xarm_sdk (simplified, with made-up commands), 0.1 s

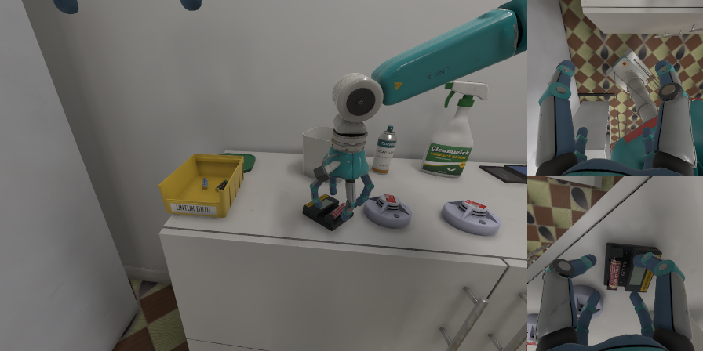R 373 -429 51, 3 -8 -100, 80 -59 7, 69, tips 0 -42 124, 41 0 123, 0 41 123, -41 0 123. L 348 -67 359, 0 0 -100, 0 -100 0, 126, tips 0 73 123, 73 0 123, 0 -73 123, -73 0 123. Camera 149 -56 312, 71 -55 -44, -61 -79 0
right.set_servo_cartesian([372.7, -429.2, 50.6, 175.7, 2.6, 53.5])
right.set_gripper_position(465)
right.move_thumb(0.0, -41.7, 123.6)
right.move_index(40.6, 0.0, 123.4)
right.move_middle(0.0, 40.7, 123.4)
right.move_ring(-41.2, 0.0, 123.2)
left.set_servo_cartesian([348.3, -66.9, 359.4, 180.0, 0.0, 0.1])
left.set_gripper_position(850)
left.move_thumb(0.0, 72.7, 123.1)
left.move_index(72.8, 0.0, 123.1)
left.move_middle(0.0, -72.8, 123.1)
left.move_ring(-72.8, 0.0, 123.1)

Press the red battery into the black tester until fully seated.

right.set_servo_cartesian([372.7, -427.7, 52.4, 173.4, 4.4, 62.4])
right.set_gripper_position(493)
right.move_thumb(0.0, -43.7, 123.8)
right.move_index(43.3, 0.0, 123.2)
right.move_middle(0.0, 43.2, 123.4)
right.move_ring(-43.2, 0.0, 123.0)
left.set_servo_cartesian([348.0, -66.8, 359.2, 180.0, 0.0, 0.1])
